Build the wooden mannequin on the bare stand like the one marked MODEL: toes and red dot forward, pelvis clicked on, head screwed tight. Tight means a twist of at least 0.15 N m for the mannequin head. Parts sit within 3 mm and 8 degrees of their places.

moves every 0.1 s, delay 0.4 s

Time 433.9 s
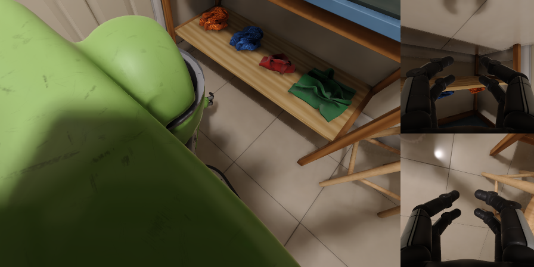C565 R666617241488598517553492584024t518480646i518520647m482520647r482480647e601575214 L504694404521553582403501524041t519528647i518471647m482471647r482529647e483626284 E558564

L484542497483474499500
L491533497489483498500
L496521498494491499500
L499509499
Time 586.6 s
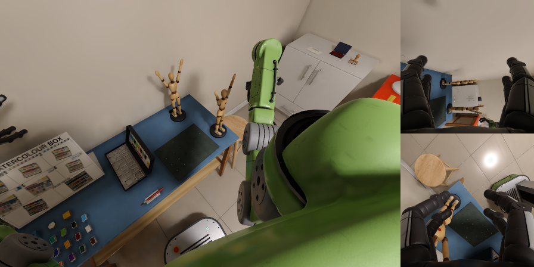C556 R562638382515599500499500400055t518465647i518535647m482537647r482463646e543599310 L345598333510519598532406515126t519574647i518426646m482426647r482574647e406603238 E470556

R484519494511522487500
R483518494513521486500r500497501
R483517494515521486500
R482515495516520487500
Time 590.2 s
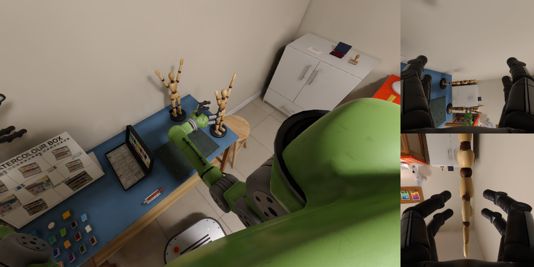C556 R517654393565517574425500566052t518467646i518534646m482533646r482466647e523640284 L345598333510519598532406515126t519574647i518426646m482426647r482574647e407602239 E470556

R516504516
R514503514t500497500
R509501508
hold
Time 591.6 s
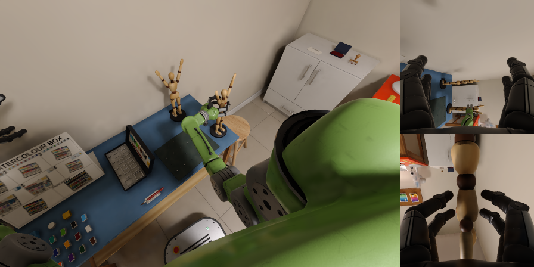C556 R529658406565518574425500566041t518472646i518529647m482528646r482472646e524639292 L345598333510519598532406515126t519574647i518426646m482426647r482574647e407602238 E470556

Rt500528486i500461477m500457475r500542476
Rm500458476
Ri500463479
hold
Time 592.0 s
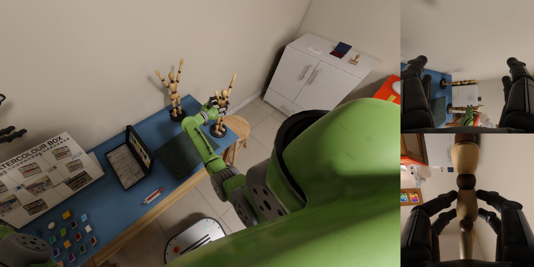C556 R529658406565517574425500566027t518478646i518521646m482524647r482476646e524639292 L345598333510519598532406515126t519574647i518426646m482426647r482574647e407602239 E470556

hold
R501500498
R501501498
R500502498
R500503499
R500504499499502500500
R500504499499504500500
R500504499500505500500
R500504499500505501500
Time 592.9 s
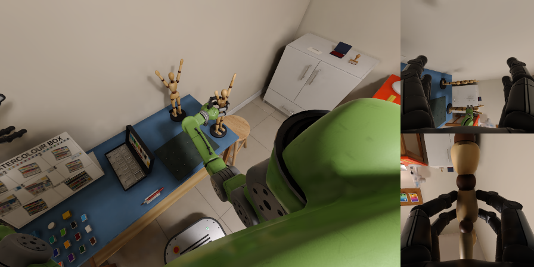C556 R529658406565517574425500566024t518480645i518519645m482523646r482477646e524639292 L345598333510519598532406515126t519574647i518426646m482426647r482574647e407602238 E470556

hold
hold
hold
R501504498499502500500
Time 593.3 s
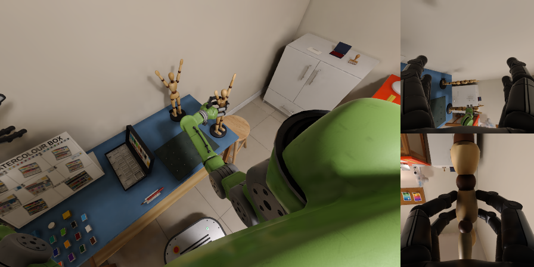C556 R529658407568517571428500569024t518480645i518519645m482523645r482477646e522638294 L345598333510519598532406515126t519574647i518426646m482426647r482574647e407602239 E470556

R500504498499503500500
R500504498499504501500
R500504498500504501500
Ri500465481m500459478
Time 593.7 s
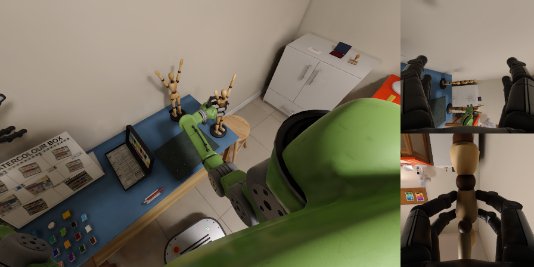C556 R529658407569517570429499570024t518479645i518519645m482522645r482477646e521637295 L345598333510519598532406515126t519574647i518426646m482426647r482574647e407602239 E470556

hold
hold
R501504498499503501500
R500504498499504501500
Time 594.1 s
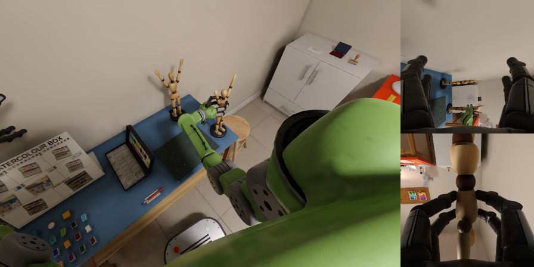C556 R529658407572517568431500573024t518479645i518519644m482522645r482477646e520637297 L345598333510519598532406515126t519574647i518426646m482426647r482574647e407602239 E470556

hold
hold
R501504498500499500500r500542476
R501504498500497500500
R501503497500496501500
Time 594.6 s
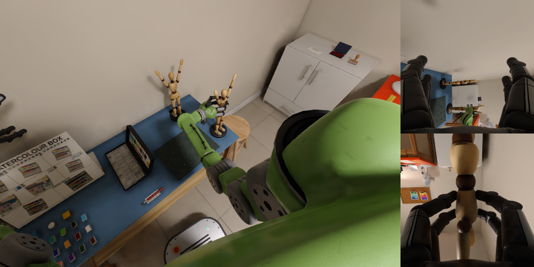C556 R529658407573517566433500574024t518479645i518519644m482522645r482477646e520636298 L345598333510519598532406515126t519574647i518426646m482426647r482574647e407602239 E470556

R501503498499496501500
R501503498499497501500
hold
hold
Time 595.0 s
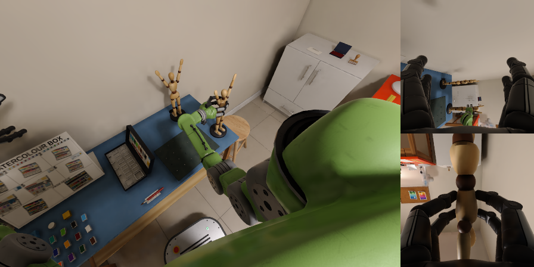C556 R529658407571517568431500572024t518479645i518519644m482522645r482477646e520637297 L345598333510519598532406515126t519574647i518426646m482426647r482574647e407602239 E470556

R501505498
R501506498500501500500
R500507498500502500500
R500507499499503501500
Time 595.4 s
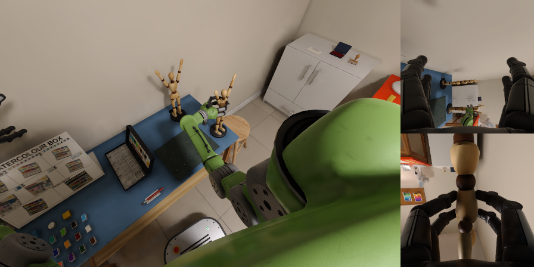C556 R529658407568518571428500569024t518479645i518519645m482522645r482477646e522638294 L345598333510519598532406515126t519574647i518426646m482426647r482574647e407602239 E470556

R500507499499505501500
R500508499499506501500
R500508499499506501500
R500507499499506501500i500466482r500543475
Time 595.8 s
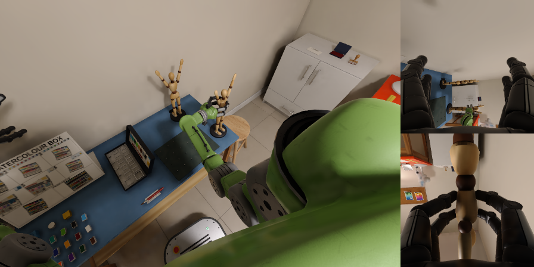C556 R529658407569516570429500570024t518479645i518519644m482522645r482477646e522638295 L345598333510519598532406515126t519574647i518426646m482426647r482574647e407602239 E470556

R501507499499505500500
hold
R501507498499502501500
Rt500528486i500467484m500460479r500543474
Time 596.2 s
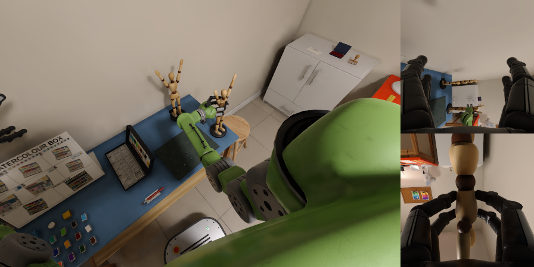C556 R529658407574517565434499575024t518479645i518518644m482522645r482477646e519636299 L345598334510519598532406515126t519574647i518426646m482426647r482574647e407602239 E470556

hold
R501508498499503501500
R501509498499504501500
R500509498499505501500
R500509498499506501500
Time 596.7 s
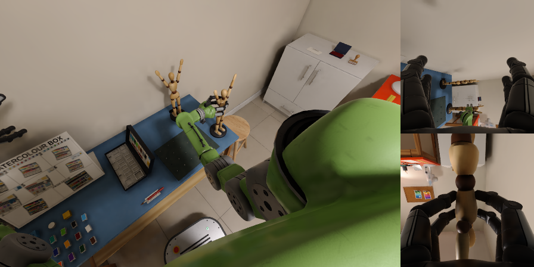C556 R529658407575517564435500576024t518479645i518518644m482522645r482477646e518635301 L345598334510519598532406515126t519574647i518426646m482426647r482574647e406602239 E470556

Ri500464480m500460478r500542476
hold
R501509498
hold
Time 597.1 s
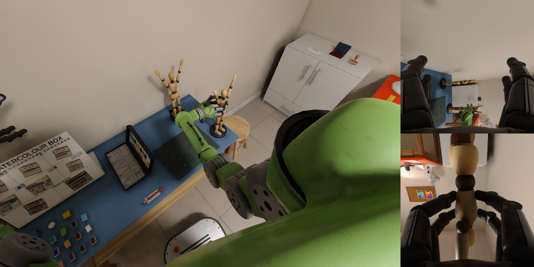C556 R529658407577516562437500578024t518478645i518518644m482522645r482476646e517634302 L345598334510519598532406515126t519574647i518426646m482426647r482574647e406602240 E470556

hold
R501511498
R501512498
R501514498499503501500
R501515498
R501516498498504501500
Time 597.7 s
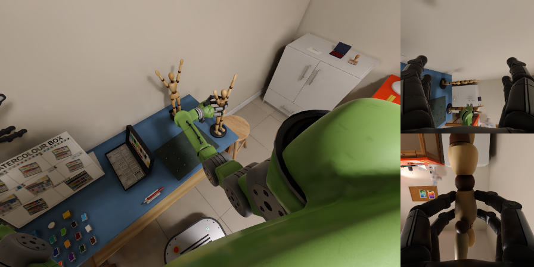C556 R529658408578516560439500579024t518478646i518517644m482521644r482476646e516633304 L345598334510519598532406515126t519574647i518426646m482426647r482574647e406602240 E470556

R502517498498505501500
R501517498498506502500
R501516498498506502500
hold
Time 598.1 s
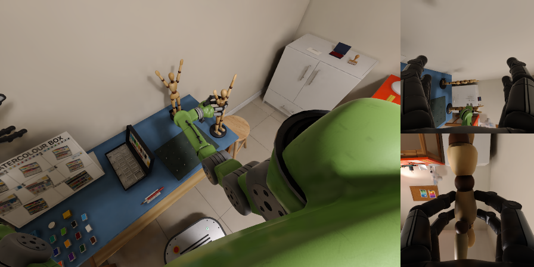C556 R528658408579516560440499580023t517477646i518517643m482521644r482476646e516633306 L345598334510519598532406515126t519574647i518426646m482426647r482574647e406602240 E470556

R502516497
hold
hold
R502516497497499501500
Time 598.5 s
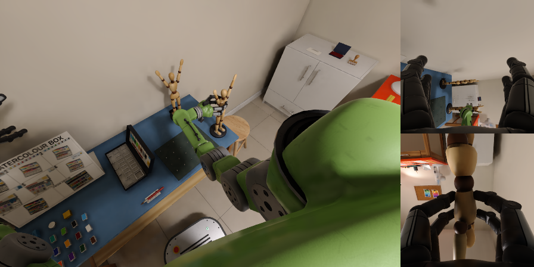C556 R529658409581516556443499582023t517477646i518516643m482521644r482475647e514631309 L345598334510519598532406515126t519574647i518426646m482426647r482574647e406602241 E470556

R503515496497496501500
R503513496498494502500
R503511496498493502500
R503509496498493501500
R503506497498494500500
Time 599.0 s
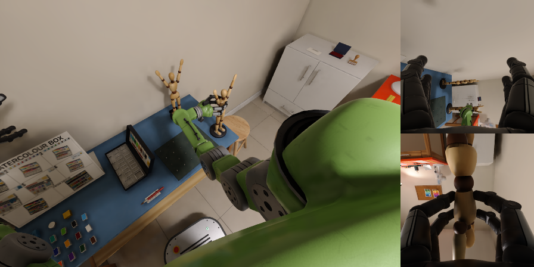C556 R529658409581516557442499582023t517476646i518516643m482520644r482475647e514631308 L345598334510519598532406515126t519574647i518426646m482426647r482574647e407602240 E470556

R502504497499495500500
R502503498
R502502498499498501500
hold
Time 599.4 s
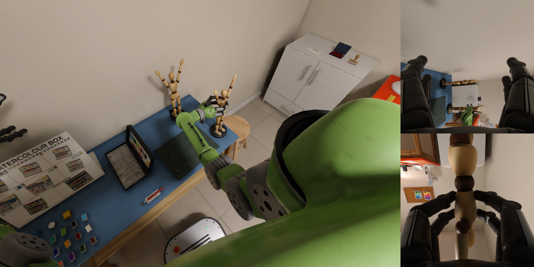C556 R529658408574517565434499575023t518477645i518517644m482521644r482475646e519635301 L345598334510519598532406515126t519574647i518426646m482426647r482574647e407602240 E470556

Ri500464478r500542477
hold
hold
R501502498
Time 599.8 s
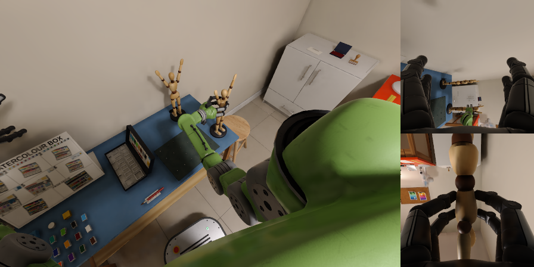C556 R529658406571517568431499572023t518478645i518518644m482522645r482476646e521637296 L345598333510519598532406515126t519574647i518426646m482426647r482574647e407602239 E470556

R501501498t500521491i500471485m500468485r500533485
Rt500507498i500489497m500488497r500512497
Rt500499500i500500501m500500501r500500501
Rt500499500i500501500m500501500r500499500
Rt500498500i500501500m500501500r500499500
R502500500t500498500i500501499m500501499r500498499
Rt500494500i500506499m500504499r500495499
Rt500494501i500510500m500506500r500494500
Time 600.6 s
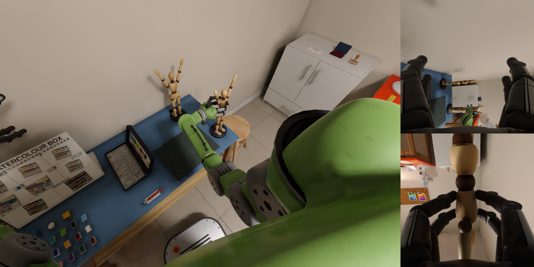C556 R529658406571517568431499572026t518478645i518519646m482523646r482475646e521637296 L345598333510519598532406515126t519574647i518426646m482426647r482574647e407602238 E470556

Ri500510501m500506501r500496501
Rt501497501i500506501
hold
hold
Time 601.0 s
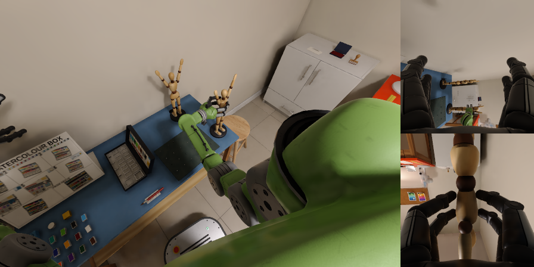C556 R529658406571518568430500572032t518474645i518522645m482526646r482473646e521637295 L345598333510519598532406515126t519574647i518426646m482426647r482574647e407602238 E470556

Rt500496500i500504501m500504500r500496500
hold
R501500499m500503500
hold
R499499497t500498500i500502500m500501500
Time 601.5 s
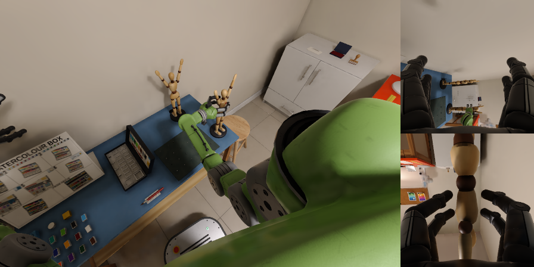C556 R529658406571518568430500572046t519469647i518531646m482531646r482469647e521637296 L345598333510519598532406515126t519574647i518426646m482426647r482574647e407602238 E470556

R496498494r500499500
R492498489t500497500i500503500m500503500r500497500
R488498485
R483497480t500498500
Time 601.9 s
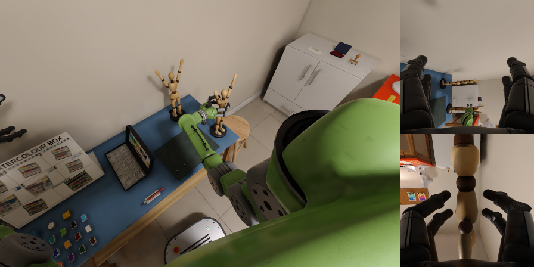C556 R529658406571518568431500572053t519466646i518535647m482535646r482465647e521637295 L345598333510519598532406515126t519574647i518426646m482426647r482574647e407602238 E470556

R478497476
R475497472t500495500i500505500m500506500r500495500
R473496470t500490500i500511500m500511500r500490500
R472496469r500490500
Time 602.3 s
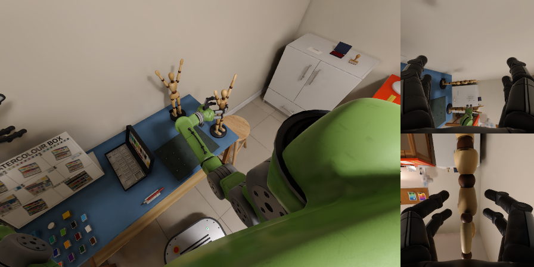C556 R525657401571518569430499572058t519463646i518537647m482537646r482463647e521638293 L345598333510519598532406515126t519574647i518426646m482426647r482574647e407602238 E470556

R472495469
R476496472
R482496479
R490498488
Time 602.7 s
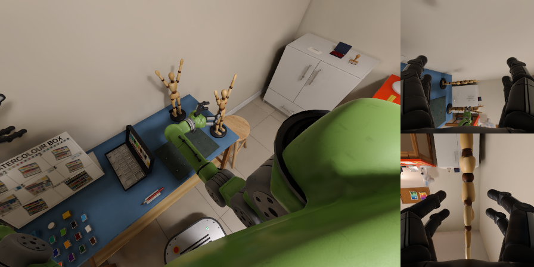C556 R514656390570518569430500572072t519456647i518544647m482544647r482457647e519639288 L345598333510519598532406515126t519574647i518426646m482426647r482574647e407602239 E470556

R496499495
hold
hold
hold
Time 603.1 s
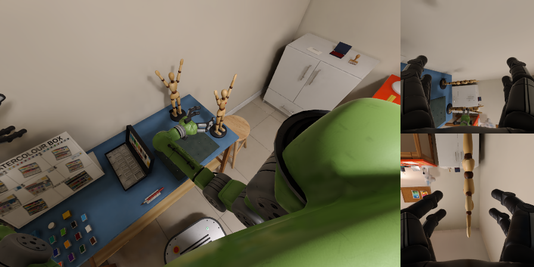C556 R505655380570518569430500572079t519453646i518548647m482548646r482452647e517639285 L345598333510519598532406515126t519574647i518426646m482426647r482574647e407602239 E470556

R502500499
hold
hold
hold
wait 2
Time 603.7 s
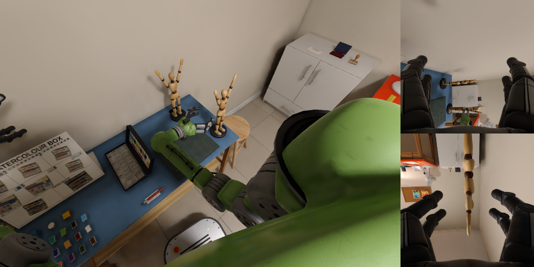C556 R504655379571518568430500572080t519453646i518548647m482548646r482452647e517639284 L345598333510519598532406515126t519574647i518426646m482426647r482574647e407602239 E470556

hold
hold
hold
hold
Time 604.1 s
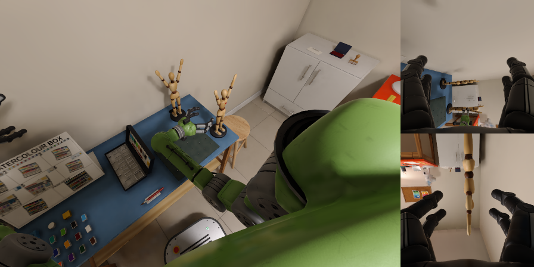C556 R504655379571518568430500572080t519453646i518548647m482548646r482452647e517639284 L345598333510519598532406515126t519574647i518426646m482426647r482574647e407602239 E470556

hold
hold
hold
hold
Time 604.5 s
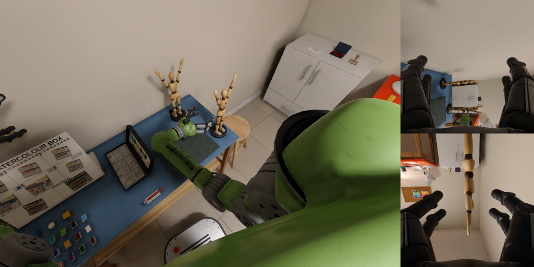C556 R504655379571518568430500572080t519453646i518548647m482548646r482452647e517639284 L345598333510519598532406515126t519574647i518426646m482426647r482574647e407602239 E470556

done
